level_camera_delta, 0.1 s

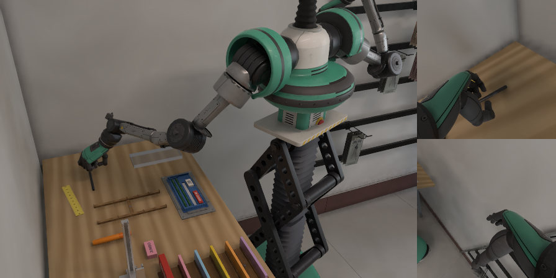R 481 414 1617, 0 100 0, -68 0 73, 96, tips 15 -12 123, 21 106 124, 4 106 125, -13 107 122, -28 104 102. L -434 854 1257, -5 98 18, 94 -1 33, 12, tips 17 -27 106, 17 -66 108, 6 -43 74, -10 -40 66, -22 -39 60. Base. Camera 901, 0 50 87, 100 -1 0

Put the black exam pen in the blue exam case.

R500500500t500500500 L486523489499495501501t500500500i500500500m500500500r500500500l500500500 B500500500
